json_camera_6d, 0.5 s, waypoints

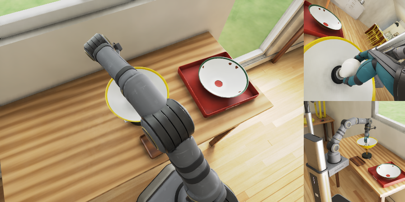R -53 -35 686, -1 47 89, 91 37 -18, 52, tips 13 7 104, 20 72 105, 5 71 105. Base. Camera 797, 1 -47 -88
{"arm": {"position": [-0.053, -0.035, 0.686], "rotation": [0.412, -0.804, 0.429, 0.911, 0.371, -0.180], "gripper": 0.052, "thumb": [0.013, 0.007, 0.104], "index": [0.020, 0.072, 0.105], "middle": [0.005, 0.071, 0.105]}, "base": [0.000, 0.000, 0.000]}

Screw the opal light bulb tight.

{"arm": {"position": [-0.051, -0.036, 0.683], "rotation": [0.350, -0.826, 0.442, 0.936, 0.316, -0.152], "gripper": 0.056, "thumb": [0.013, 0.004, 0.105], "index": [0.020, 0.074, 0.105], "middle": [0.005, 0.074, 0.105]}, "base": [0.000, 0.000, 0.000]}
